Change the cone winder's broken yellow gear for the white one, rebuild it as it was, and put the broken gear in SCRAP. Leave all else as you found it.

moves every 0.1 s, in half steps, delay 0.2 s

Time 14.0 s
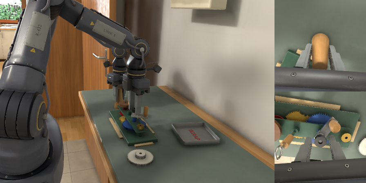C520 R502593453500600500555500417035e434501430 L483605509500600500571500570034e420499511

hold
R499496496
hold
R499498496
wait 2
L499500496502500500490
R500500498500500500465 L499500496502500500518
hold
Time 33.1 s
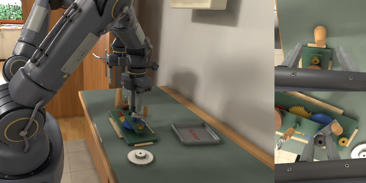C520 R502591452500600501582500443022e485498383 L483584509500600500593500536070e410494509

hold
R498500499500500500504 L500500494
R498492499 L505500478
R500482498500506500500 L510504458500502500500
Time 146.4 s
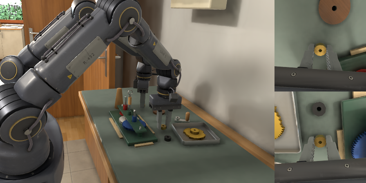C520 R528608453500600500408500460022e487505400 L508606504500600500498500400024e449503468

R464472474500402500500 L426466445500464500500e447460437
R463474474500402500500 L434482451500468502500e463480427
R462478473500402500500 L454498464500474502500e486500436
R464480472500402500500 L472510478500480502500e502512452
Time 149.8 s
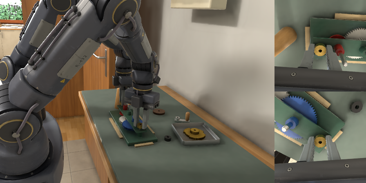C520 R507602438500600500582500442022e487499376 L488601489500600500522500403023e438496450

R498502500500620500500 L496502501500618500500
R498502500500622500500 L496502501500618500500
R498502500500622500500 L496502501500620500500
R498502500500624500500 L496502501500620500500
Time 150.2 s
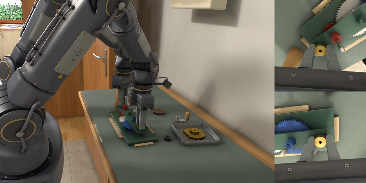C520 R507602438500600500501500400022e483496380 L488602489500600500435500424023e435492461

R498502500500624500500 L496502501500620500500
R498502500500620500500e474488529 L498502500500616500500
R498502499500622500500 L498502500500618500500
R498502499500624500500 L499502502500620500500
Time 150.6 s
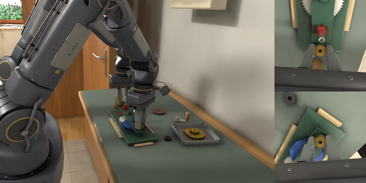C520 R507602438500600500432500427022e478493384 L488602489500600500401500488022e432491471

R498502499500622500500 L499502502500620500500
R498502499500622500500 L499502502500620500500
R498502499500622500500 L499502502502620500500
R498502499500620500500 L499502502502616500500
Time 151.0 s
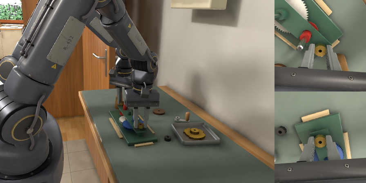C520 R507602438500600500400500506022e473491390 L488602489500600500426500568022e430491481

R498502499500622500500 L499502502500618500500
R498502499500622500500e471496538 L498502500500618500500
R498502499500622500500 L498502500500620500500
R498502499500622500500 L498502500500618500500
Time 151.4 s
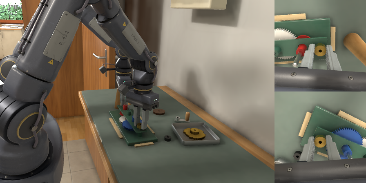C520 R507602438500600500440500580022e467490396 L488602489500600500501500600022e428492489

R496502499500622500500 L498502500500618500500
R496502501500620500500 L498502500500618500500
R496502501500622500500 L498502500500620500500
R496502501500622500500 L498502500500620498500
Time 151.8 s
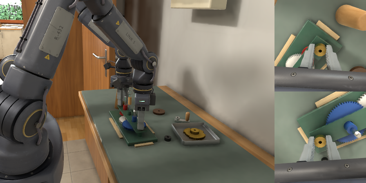C520 R507602438500600500522500598022e461490403 L488602489500600500576500565022e427494496

R496502501500620500500 L498502500500618498500
R496502501500620500500 L498502500500618500500
R498502500500620500500e463518551 L498502500500616500500
R498502500500622500500 L498502500500618500500e500514523
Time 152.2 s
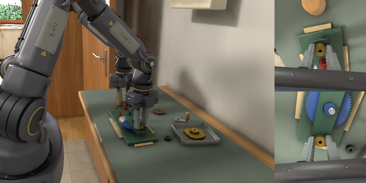C520 R507602438500600500589500546022e454491412 L488602489500600500599500485022e426497502

R498502500500622500500 L498502500500618500500
R498502500500620500500 L498502500500616500500
R498502500500622500500 L498502500500620500500
R498502500500622500500 L498502500500620500500
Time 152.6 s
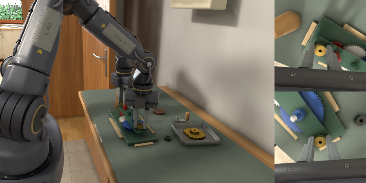C520 R507602438500600500593500463022e447496422 L488602489500600500555500417022e426500507

R498502500500614500500 L498502500500612500500
R498502500500572500500 L498502500500570500500
R498502500500530500500 L498502500500528500500
hold
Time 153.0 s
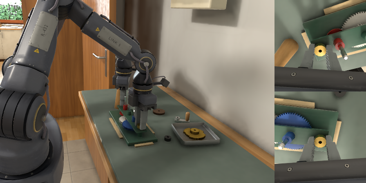C520 R507602438500600500544500410022e442501430 L488602489500600500485500401022e426503512

hold
R498502500500500500510 L496502501500500500510
R498502500500500500509 L496502501500500500509
hold
hold
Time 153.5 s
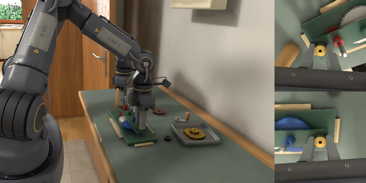C520 R507602438500600500541500409025e441501430 L488602489500600500483500401022e426503513

hold
hold
R498498499500492500500 L500498498500492500500
R500498498500450500500 L500498498500450500500
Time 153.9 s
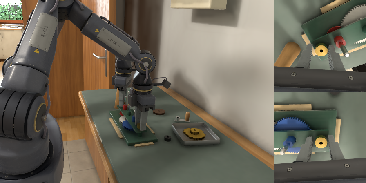C520 R507602438500600500541500409031e441501430 L488602489500600500483500401031e425503513

R500500498500406500500 L500498498500404500500
R499500496502384500500 L499498496502382500500
R499498496502378500500 L500498498502376500500
R499498496500376500500 L500498498500376500500
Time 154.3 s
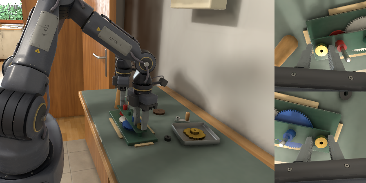C520 R507602438500600500577500436031e446497424 L488602489500600500528500404031e426500509

R498498499500376500500 L500498498500376500500
R498498500500376500500 L500498498500376500500
R500498498500378500500 L500498498500378500500
R500498498500376500500 L498500499500376500500
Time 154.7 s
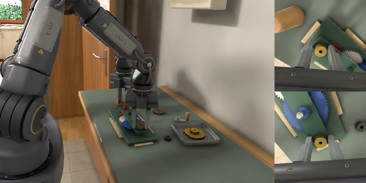C520 R507602438500600500598500520031e453492413 L488602489500600500593500462031e426497503

R498498499500378500500e532494463 L498500499502378500500
R498500499500376500500 L498498499502374500500
R498500499500376500500 L498498499500376500500
R500498498500374500500 L500498498500374500500
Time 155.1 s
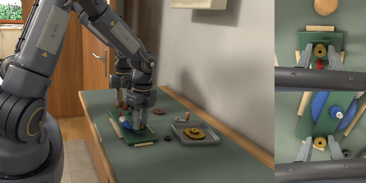C520 R507602438500600500546500589031e460490405 L488602489500600500588500548031e427494496

R500498498500378500500 L500498498500378500500
R498498499500378502500 L498498499500378500500
R498498499500376500500 L498498499500374500500e510492458
R500500498500376500500 L498500499500374500500
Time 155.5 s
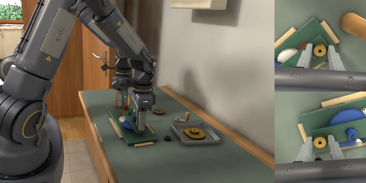C520 R507602438500600500459500591031e467490397 L488602489500600500517500599031e428492489

R498500499500376500500 L500498498500376500500
R498498500500376500500 L498500500500376500500
R498498499500376500500e523508478 L498498500500378500500
R498498499500376500500 L498498499500376500500
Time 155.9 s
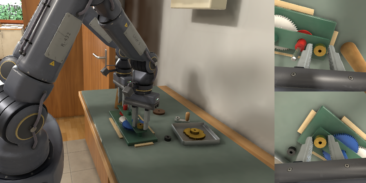C520 R507602438500600500403500524031e473491390 L488602489500600500433500574031e430491480

R498500499500378500500 L498498499500378500500
R498500500500376500500 L498498499500376500500
R500498500500376500500 L498500499500376500500
R500498500500376500500 L498500499500378500500
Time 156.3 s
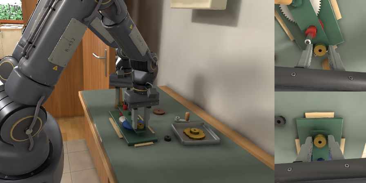C520 R507602438500600500421500439031e478493385 L488602489500600500400500493031e432491471

R498498499500378500500 L498498500500380500500
R498500499500376500500 L498498500502376500500e520514439
R498500499502384500494 L500498500502382500494
R498500499500424500500 L500500498500424500500
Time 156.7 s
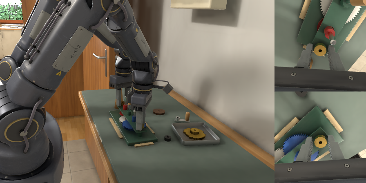C520 R507602438500600500497500400031e483496380 L488602489500600499442499419031e435493460

R498498500500472500500 L498498500500472500500
R497498503500496500494 L496498501500496500494
hold
R498498499500500500494 L498498500500502500494
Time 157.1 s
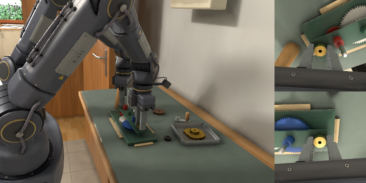C520 R507602438500600500541500409023e485498378 L488602489500600500484500401023e437494455

hold
hold
R498498499500510500500 L498500500500508500500
R498498499500550500500 L498500500500550500500
R498498500500596500500 L498500500500596500500
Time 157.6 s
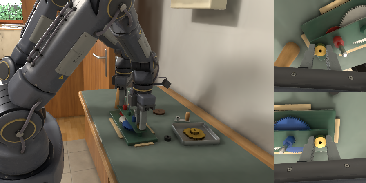C520 R507602438500600500539500408022e484497378 L488602489500600500481500402022e437494456

R498498500500620500500e473484525 L496500501500620500500
R498498500500622500500 L496500501500620500500
R498498500500626500500 L498500500500624500500
R498498500500626500500 L498500500500624500500
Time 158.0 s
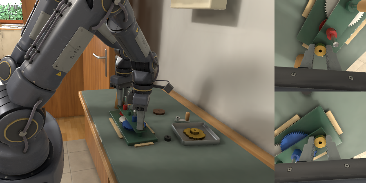C520 R507602438500600500464500407022e480495383 L488602489500600500418500442022e434492465

R498498500500622500500 L498500500500622500500
R498498500500622500500 L498500500500622500500
R498498500500624500500 L498500500500626500500
R498498500500624500500 L498500500500624500500
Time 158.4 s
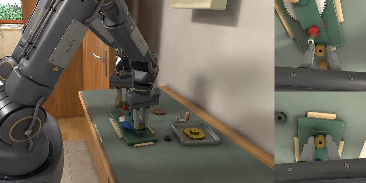C520 R507602438500600500405500470022e475492388 L488602489500600500404500528022e431491476

R498498500500626500500 L498500500498624500500
R498498500500624500500e470492535 L498500500500624500500
R498498500500624500500 L498500500500624500500
R498498500500622500500 L498500500500624500500
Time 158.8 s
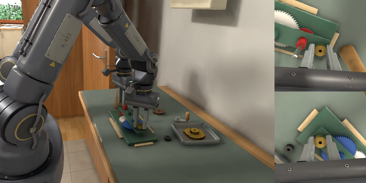C520 R507602438500600500417500556022e469491394 L488602489500600500463500593022e429491485

R498498500500622500500 L498500500500622500500
R498500500500626500500 L498500500500624500500
R498500500500624500500 L498500500500622500500
R498500500500626500500 L498500500500626500500
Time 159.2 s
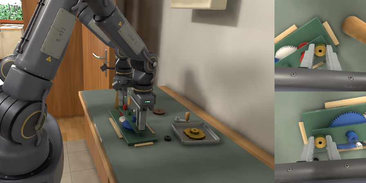C520 R507602438500600500491500600022e463490401 L488602489500600500548500588022e428493493

R498500500500622500500 L498500500500624500500
R498500500500622500500 L498500500500624500500
R498500499500624500500 L498500500500624500500
R498500499500626500500e461516551 L498500500500624500500
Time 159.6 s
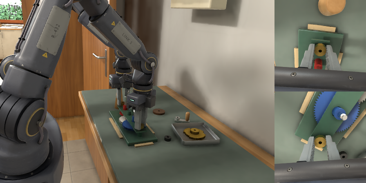C520 R507602438500600500573500569022e457491409 L488602489500600500599500517022e427496500

R498500499500622500500 L498500500500622500500
R498500499500622500500 L498500500500624500500e500514525
R498500499500622500500 L498500500500622500500
R498500499500622500500 L498500500500622500500
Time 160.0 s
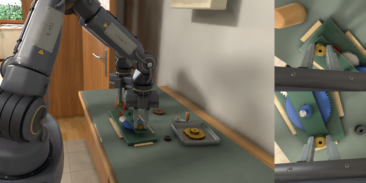C520 R507602438500600500599500485022e449494419 L488602489500600500574500433022e426499506

R498500499500624500500 L498500500500624500500
R498500499500618500500 L498500500500618500500
R498500500500574500500 L498500500500574500500
R498500500500528500500 L498500500500530500500
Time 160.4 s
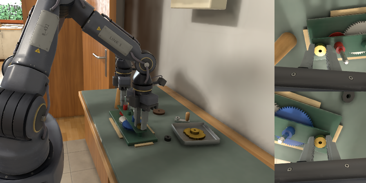C520 R507602438500600500552500415022e442500429 L488602489500600500496500400022e426502512

hold
hold
R498500500500498500510 L498500500500498500510
R498500500500498500509 L498500500500498500509
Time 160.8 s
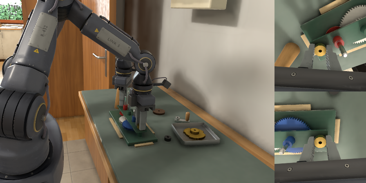C520 R507602438500600500540500409022e441501430 L488602489500600500482500402022e426503513

hold
hold
R498498499
hold
R497498497500492500500 L497498497500492500500
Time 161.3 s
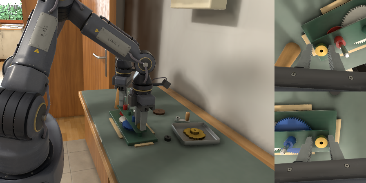C520 R507602438500600500541500409031e441501430 L488602489500600500483500401031e425503513

R499500496500450500500 L498498499500450500500
R499500496500406500500 L500498498500404500500
R499498496500380500500 L501498496502380500500
R500498498500376500500 L499498496502376500500
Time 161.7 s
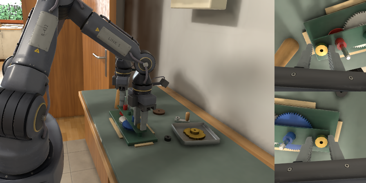C520 R507602438500600500569500428031e444498426 L488602489500600499517499401031e425502511

R500498498500376500500 L498498499500376500500
R500498498500378500500 L498498499500376500500
R500498498500374500500 L500500498500374500500
R498498499500374500500 L500500498500376500500
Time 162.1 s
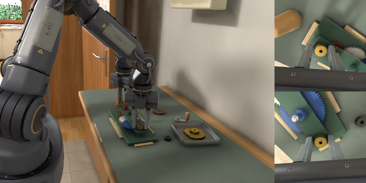C520 R507602438500600500600500509031e451493416 L488602489500600500588500452031e426498505

R498500499500376500500 L498498499500376500500
R498500499500378500500 L500498498500378500500
R500498498500378500500 L500498498500376500500
R500498498500378502500e531498467 L498498499500378500500
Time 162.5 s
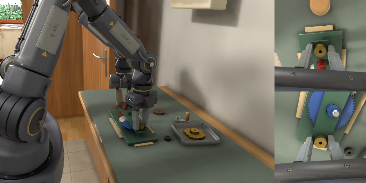C520 R507602438500600500554500584031e459490406 L488602489500600500592500539031e427495498

R498498499500374502500 L498498499500374500500
R498500499500376500500 L498498499500374500500
R500500498500380500500 L500500498500378500500
R498498500500376500500 L498500499500376500500e511492456
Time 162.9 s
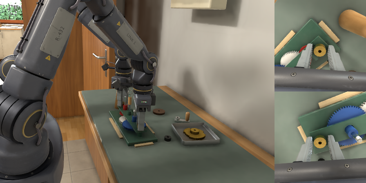C520 R507602438500600500469500595031e465490399 L488602489500600500528500596031e428493491

R498498500500376500500 L498498499500376500500
R498498499500376500500 L498498499500376500500
R500500498500374500500 L498500500500374500500
R500500498500378500500 L500500500500378500500
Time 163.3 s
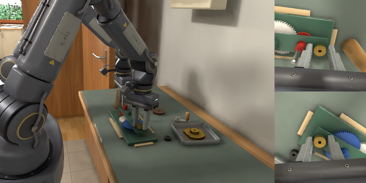C520 R507602438500600500406500534031e471491392 L488602489500600500441500581031e430491482

R498500499500376500500 L500498498500376500500
R498498499500378500500 L498498499500378500500
R498498499500376500500 L498498499500376500500
R498498500500378500500 L498500499500378500500
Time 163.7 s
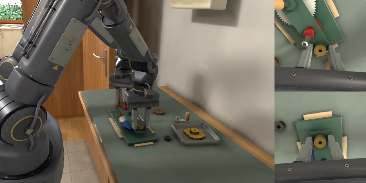C520 R507602438500600500415500448031e477493386 L488602489500600500400500504031e432491473

R498500500500376500500e522512480 L498498500500376500500
R498500500500376500500 L498498500500376500500
R498498499500376500500 L498498499500378500500
R498498499500384502494 L500500498500384500494
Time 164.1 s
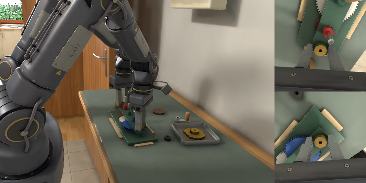C520 R507602438500600500487500401031e481496381 L488602489500600500434500425031e435492463

R498500499500426500500 L498500499500426500500
R498500500500474500500 L498498500
L496498501500496500500
hold
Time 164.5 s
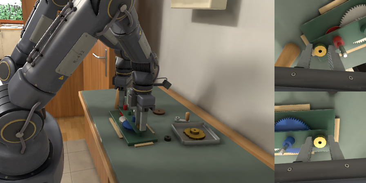C520 R507602438500600500541500409030e485498378 L488602489500600500483500401030e437494456

R498498499500500500494 L498500500502500500494
hold
R498498500500500500494 L498500500500500500494
hold
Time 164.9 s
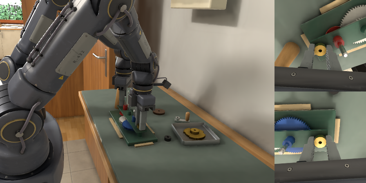C520 R507602438500600500541500409023e485498378 L488602489500600500483500401023e437494456

hold
R498498500500508500500 L498500500500508500500
R498498500500550500500 L498500500500550500500
R498498500500596500500 L498500500500596500500
R498498500500618500500 L498500500500618498500
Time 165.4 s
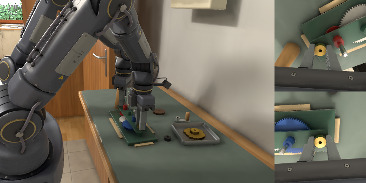C520 R507602438500600500527500404022e484497379 L488602489499600500469500405022e436494458

R498498500500624500500 L498500500500624498500
R498498500500624500500 L498500500500624500500
R498498500500626500500e473486530 L498500500500626500500
R498498499500624500500 L498500500500624500500
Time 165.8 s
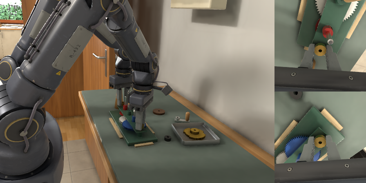C520 R507602438500600500444500417022e480494383 L488602489500600500408500462022e433491468

R498498499500624498500 L498500500500624500500
R498498499500624500500 L498500500500624500500
R498498499500626500500 L498500500500626500500
R498498499498624500500 L498500500500622500500
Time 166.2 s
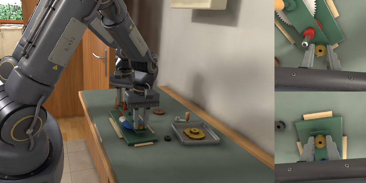C520 R507602438500600500400500492022e474492389 L488602489500600500413500549022e431491479

R498498499498624500500 L498500500500622500500
R498498499500624500500 L498500500500626500500
R498500499500622500500 L496500501500622500500
R498500499500624500500e469498541 L496500501500622500500
